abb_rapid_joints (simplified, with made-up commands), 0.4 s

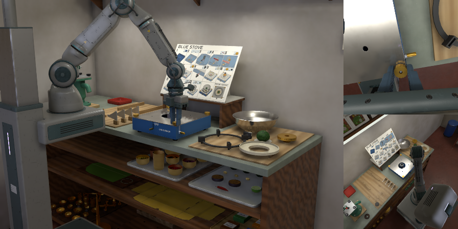R joints 38 38 -14 111 16 34 -57, 373 -356 89, 0 1 -100, -10 -100 -1, 25. Torso joints 517. Base. Camera -855 -1404 508, 73 64 -23, 66 -75 0
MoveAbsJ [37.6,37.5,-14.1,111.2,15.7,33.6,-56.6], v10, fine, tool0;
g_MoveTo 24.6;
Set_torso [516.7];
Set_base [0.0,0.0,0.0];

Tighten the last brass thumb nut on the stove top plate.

MoveAbsJ [27.5,39.7,-27.0,111.2,28.7,36.3,-15.2], v150, fine, tool0;
g_MoveTo 0.4;
